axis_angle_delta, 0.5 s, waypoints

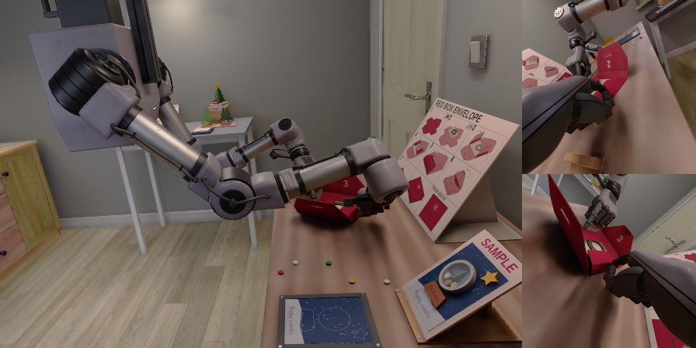R 612 -108 9, 12 20 -97, 9 97 21, 0, tips 33 78 95, 27 111 121, 5 40 64, -11 38 59, -27 37 54. L 493 108 2, 0 -23 -97, -30 93 -22, 0, tips 33 -78 94, 26 -110 121, 5 -40 64, -11 -37 59, -27 -36 55. Base. Camera 315 -911 456, 3 94 -33, 99 -7 -10

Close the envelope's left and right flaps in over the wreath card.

right position: 0.5 -0.3 -0.1; rotation: -0.87 -0.18 0.45 0.1; gripper: 0.0; thumb: 0.0 0.0 0.0; index: 0.0 -0.1 0.0; middle: 0.0 0.0 0.0; ring: 0.0 0.0 -0.1; little: 0.0 0.0 0.0
left position: -0.4 0.5 0.4; rotation: 0.92 0.24 0.31 0.5; thumb: 0.1 0.0 0.0; index: 0.0 0.2 0.0; middle: 0.0 -0.1 0.0; ring: 0.0 0.1 0.1; little: 0.0 0.0 0.0
base: 0.0 0.0 0.0
